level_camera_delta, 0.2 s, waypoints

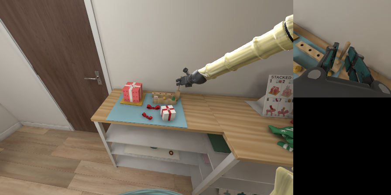R 272 370 734, -16 56 81, 98 0 19, 30. Camera 544, 0 58 81, 100 0 0

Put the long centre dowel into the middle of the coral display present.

R499502503500500500500
